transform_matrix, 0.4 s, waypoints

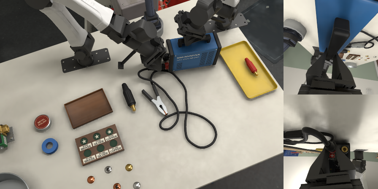R 202 -34 31, 23 65 -72, -97 11 -22, 21. L 195 79 138, -9 -54 -84, 99 -12 -3, 20. Camera 777 -206 971, -45 8 -89, 27 96 -6
right matrix: 0.066 -0.970 0.233 0.202 -0.749 0.106 0.654 -0.034 -0.659 -0.217 -0.720 0.031; gripper: 0.021
left matrix: 0.084 0.993 -0.088 0.195 0.835 -0.118 -0.537 0.079 -0.544 -0.029 -0.839 0.138; gripper: 0.020

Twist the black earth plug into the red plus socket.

right matrix: -0.316 -0.933 -0.171 0.202 -0.711 0.113 0.694 -0.034 -0.629 0.341 -0.699 0.031; gripper: 0.011
left gripper: 0.010
